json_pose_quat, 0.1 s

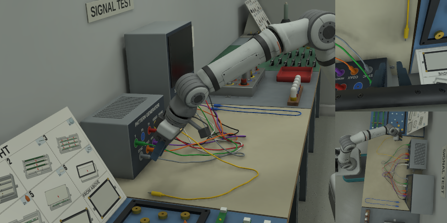R 674 199 107, 50 -10 -86, 20 98 0, 23. Camera 380 1316 631, 21 -92 -33, -98 -20 -7
{"arm": {"position": [0.674, 0.199, 0.107], "rotation": [0.263, 0.097, 0.960, -0.024], "gripper": 0.023}}

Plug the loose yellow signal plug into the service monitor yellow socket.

{"arm": {"position": [0.671, 0.229, 0.070], "rotation": [0.263, 0.099, 0.959, -0.024]}}
